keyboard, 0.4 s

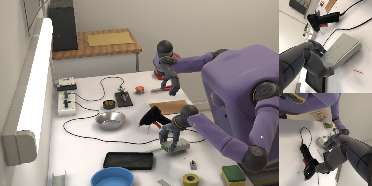R 101 684 1626, -34 92 -18, 50 1 -86, 66, tips 17 -1 106, 26 81 107, 7 81 107. L 86 831 1385, -25 96 -15, 51 0 -86, 45, tips 17 -10 106, 26 -70 106, 7 -70 106. Camera 883, -2 39 92, 100 4 0

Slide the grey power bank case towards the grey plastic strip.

L> f6 x15
